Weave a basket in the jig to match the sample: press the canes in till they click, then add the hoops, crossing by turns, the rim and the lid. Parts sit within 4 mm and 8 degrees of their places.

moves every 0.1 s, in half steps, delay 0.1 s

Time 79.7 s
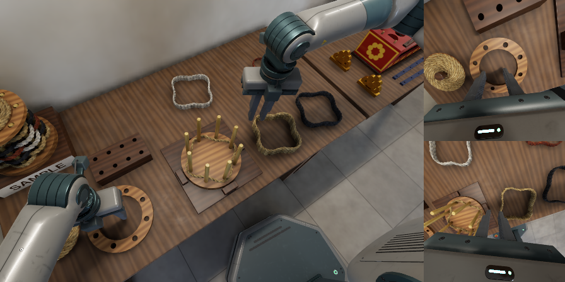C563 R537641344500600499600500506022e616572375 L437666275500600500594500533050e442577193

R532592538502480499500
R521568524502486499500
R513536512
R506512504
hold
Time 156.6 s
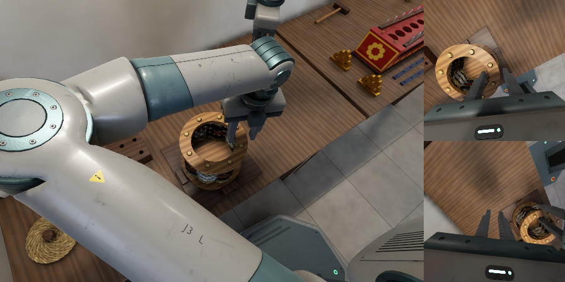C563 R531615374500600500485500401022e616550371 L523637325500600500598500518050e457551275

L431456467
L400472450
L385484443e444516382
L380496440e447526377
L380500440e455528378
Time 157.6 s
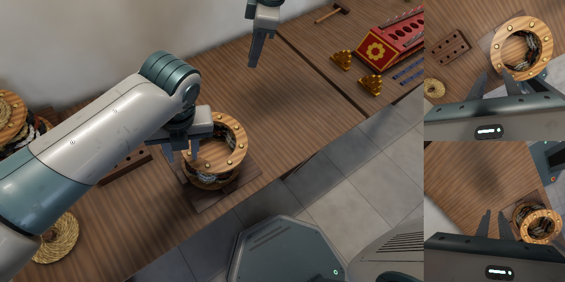C563 R531615374500600500485500401022e616550371 L483631306501600500598499518045e441556231

L382516441
L382520441
L382522441
L382524441e505528428
L383528443
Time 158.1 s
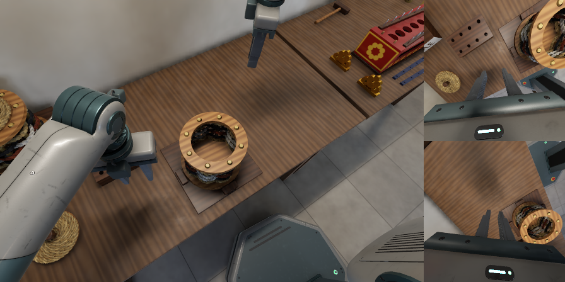C563 R531615374500600500485500401022e616551371 L457635293501600500598499517045e440566209

L384530445
L385534445
L385536445
L387540444
L388542446
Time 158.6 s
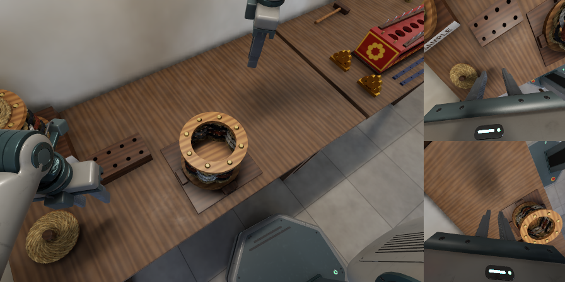C563 R531615374500600500485500401022e616551371 L431642281501600500598499517045e441572196

L390548445
L391552447
L396558449
L411556457
L429548465e498502518
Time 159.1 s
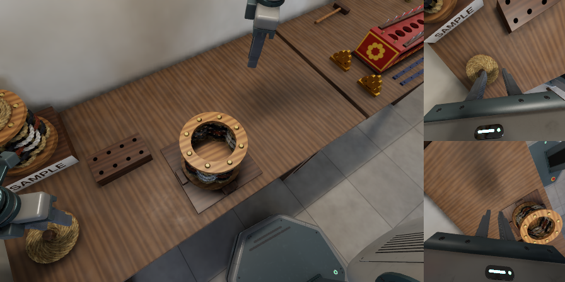C563 R531615374500600500485500401022e616551371 L407653269501600500598499518045e442576192

L457530479e496496518
L480512490
hold
hold
hold
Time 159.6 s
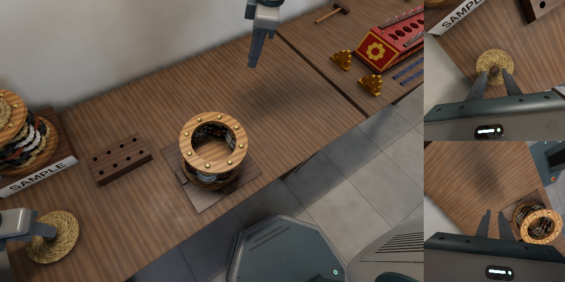C563 R531615374500600500485500401022e616551371 L397660265500600500598500518045e442576193

L504514501
L505532502
L505542502
L504536501
L504522499
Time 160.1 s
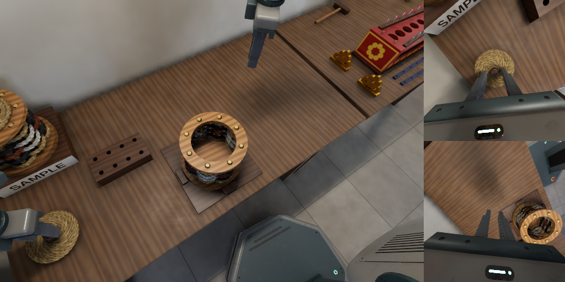C563 R531615374500600500485500401022e616551371 L398664265500600500598500518045e441576194

L504508499
hold
L502496499500500500460
L502496499500500500460
L502496499500500500462
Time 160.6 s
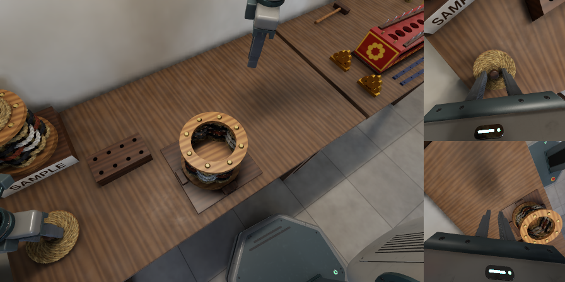C563 R531615374500600500485500401022e616551371 L398668265500600500598500518038e441577195

hold
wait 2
L504486499
L507472502
L525448512
L551430525
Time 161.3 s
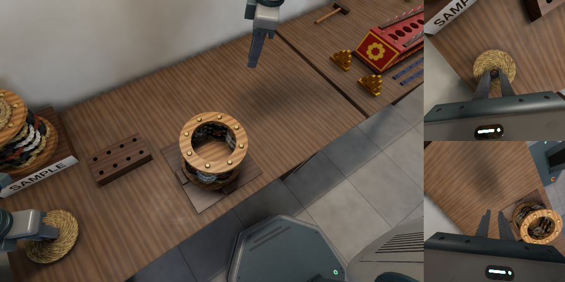C563 R530615374500600500485500401022e616551371 L398665265500600500598500518025e441577194

L576420537
L592420544
L600426550
L605430552
L608434554e494474532
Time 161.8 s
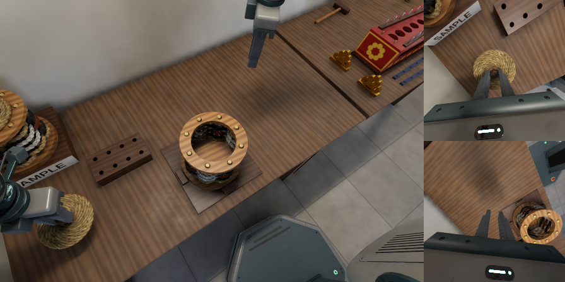C563 R531615374500600500485500401022e616551371 L414650274499600500598501518025e442575193

L610436555500498500500
L610438555
L613442556
L613444556
L613448558e494458568
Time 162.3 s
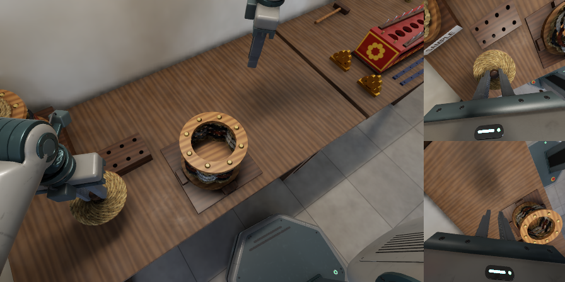C563 R531615374500600500485500401022e616551371 L437637286499600500598501519025e441570200

L615450557
L615452557
L617456557
L618460559
L618466560e509454600
